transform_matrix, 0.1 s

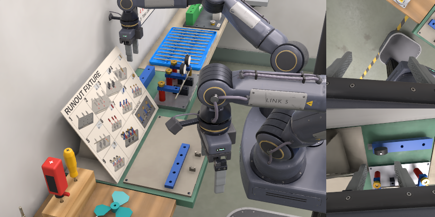R 642 -236 997, 0 0 -100, -3 -100 0, 53. L 209 415 1110, 0 0 -100, 42 -91 0, 110. Base. Camera 103 1078 1775, 25 -76 -59, -96 -28 -4
right matrix: 1.000 -0.028 0.000 0.642 -0.028 -1.000 -0.004 -0.236 0.000 0.004 -1.000 0.997; gripper: 0.053
left matrix: 0.905 0.425 -0.002 0.209 0.425 -0.905 0.001 0.415 -0.001 -0.001 -1.000 1.110; gripper: 0.110
base: 0.000 0.000 0.000

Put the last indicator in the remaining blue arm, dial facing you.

right matrix: 1.000 -0.029 0.001 0.642 -0.029 -1.000 -0.003 -0.237 0.001 0.003 -1.000 0.992
left matrix: 0.905 0.424 -0.002 0.210 0.424 -0.905 0.000 0.415 -0.002 -0.001 -1.000 1.110
